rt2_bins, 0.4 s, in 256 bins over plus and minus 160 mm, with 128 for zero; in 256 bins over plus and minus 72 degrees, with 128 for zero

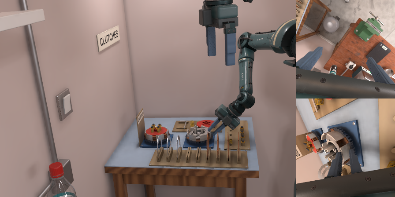R 332 -402 51, 65 -28 -70, -65 27 -71, 19. L 516 213 537, 0 0 -100, 0 100 0, 110. Base. Camera 823 1022 724, -14 -94 -31, -98 18 -9

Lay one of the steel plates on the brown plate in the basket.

0 125 129 133 128 128 128 213 128 128 128 128 128 128 0 128 128 128
